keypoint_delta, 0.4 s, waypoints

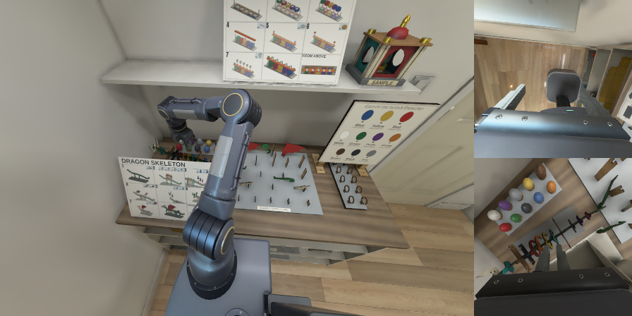R -239 551 551, 5 99 11, 79 3 -61, 13. L -450 438 -222, 0 100 0, 7 0 100, 110. Base. Head -86 49. Camera 761, 0 76 65, 100 0 0

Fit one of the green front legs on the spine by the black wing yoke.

R644526482506503497497501474 L501500500499500499499500499 B500500500 E500500
